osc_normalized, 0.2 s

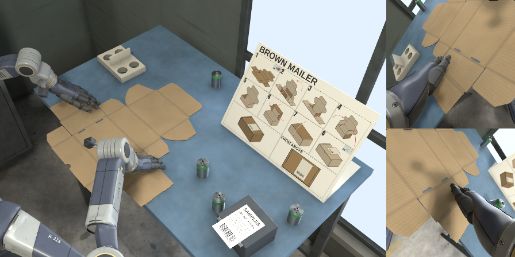R 468 -203 813, -22 -8 -97, 92 31 -23, 29, tips 56 104 74, 26 142 99, 3 154 101, -18 145 97, -40 123 85. L 474 185 812, -21 8 -97, -91 35 23, 30, tips 55 -104 75, 27 -143 97, 5 -155 100, -18 -145 97, -40 -123 85. Base. Camera 117 -858 1864, 45 50 -75, 74 -67 0

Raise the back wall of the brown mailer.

[-0.018, 0.051, 0.001, 0.001, 0.000, -0.020, 0.41, 0.000, 0.000, 0.000, 0.000, 0.000, 0.000, 0.007, -0.009, 0.007, 0.000, 0.000, 0.000, 0.000, 0.000, 0.000, -0.008, 0.048, 0.000, 0.003, 0.011, -0.009, 0.39, 0.000, 0.000, 0.000, -0.004, -0.016, -0.012, 0.000, 0.000, 0.000, 0.000, 0.000, 0.000, 0.000, 0.000, 0.000, 0.000, 0.000, 0.000]
